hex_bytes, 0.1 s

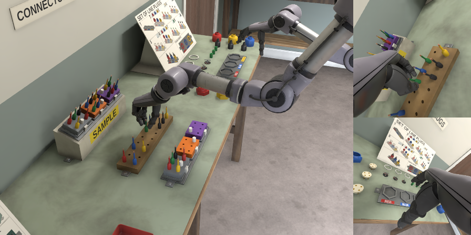R 321 644 1503, -19 97 13, -74 -23 63, 96, tips 15 -12 123, 26 105 124, 5 106 125, -16 106 122, -40 102 103. L -104 731 1043, -15 98 -15, 70 0 -72, 16, tips 15 -31 124, 22 -62 125, 5 -63 125, -11 -40 66, -27 -38 59. Base. Camera 786, 0 56 83, 100 0 0

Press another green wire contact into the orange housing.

800800800800800800000800800800800800800800800800800800800800800800803800818800800800D40800800800800800800800800800800800800800800800800800800
